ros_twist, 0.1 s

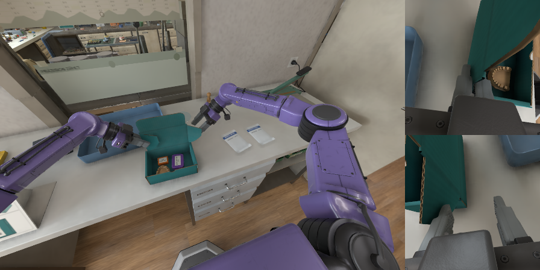R 596 -153 139, -1 70 -71, 100 2 0, 60. L 573 84 139, -1 -71 -70, -100 1 0, 8. Base. Camera 125 -27 598, 65 -22 -73, -32 -95 0

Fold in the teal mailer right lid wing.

right_twist: {linear: {x: -0.050, y: 0.106, z: 0.004}, angular: {x: 0.00, y: 0.00, z: 0.00}}
right_gripper: {position: 0.060}
left_twist: {linear: {x: 0.000, y: 0.000, z: 0.000}, angular: {x: 0.00, y: 0.00, z: 0.00}}
left_gripper: {position: 0.005}
cmd_vel: {linear: {x: 0.000, y: 0.000}, angular: {z: 0.00}}
